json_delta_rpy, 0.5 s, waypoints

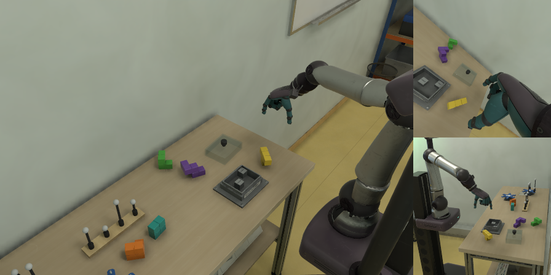R 446 -111 244, 0 0 -100, 99 11 0, 62, tips 15 -5 124, 16 99 125, 6 44 74, -10 40 66, -21 39 60. Base. Camera -112 839 1008, 54 -56 -63, -72 -69 -1

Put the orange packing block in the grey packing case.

{"arm": {"position": {"x": 19.2, "y": 214.6, "z": -41.3}, "rotation": {"roll": 0.3, "pitch": 0.1, "yaw": 15.8}, "thumb": {"thumb_x": -0.2, "thumb_y": -0.3, "thumb_z": 0.3}, "index": {"index_x": 0.0, "index_y": 0.4, "index_z": -0.1}, "middle": {"middle_x": 0.0, "middle_y": 0.0, "middle_z": -0.1}, "ring": {"ring_x": 0.0, "ring_y": 0.3, "ring_z": -0.1}, "little": {"little_x": -0.3, "little_y": 0.2, "little_z": 0.2}}, "base": {"forward": 0.0, "left": 0.1, "turn_left": 0.0}}
